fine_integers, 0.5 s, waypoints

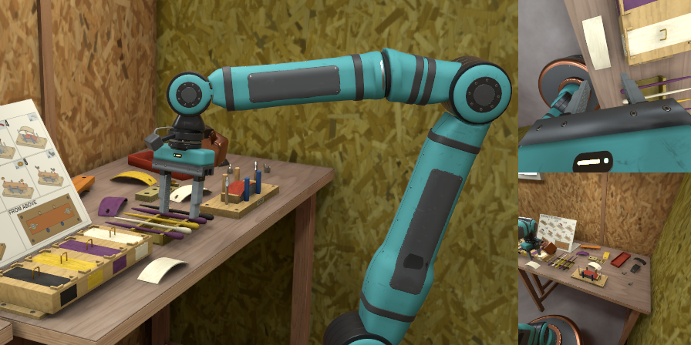R 425 113 106, 5 14 -99, 96 -30 1, 56. Camera 78 1524 590, 13 -95 -27, -99 -14 3
42486,11252,10611,-24538,-18095,-1935,5634

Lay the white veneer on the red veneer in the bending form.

43356,16465,6854,-24150,-17809,-2669,5634
